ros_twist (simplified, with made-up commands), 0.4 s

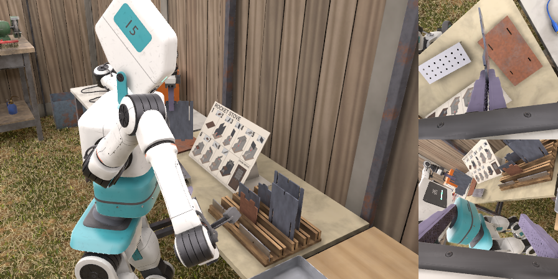R 328 -359 349, -9 90 -42, 45 -34 -83, 128. L 66 601 244, 1 0 -100, -17 99 0, 4. Base. Camera 433 -1161 951, -9 89 -44, 99 11 2

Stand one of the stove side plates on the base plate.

right_twist: {linear: {x: 0.000, y: 0.000, z: 0.000}, angular: {x: 0.00, y: 0.00, z: 0.00}}
right_gripper: {position: 0.128}
left_twist: {linear: {x: -0.086, y: 0.188, z: -0.028}, angular: {x: -0.01, y: -0.01, z: 0.71}}
left_gripper: {position: 0.000}
cmd_vel: {linear: {x: 0.000, y: 0.000}, angular: {z: 0.000}}
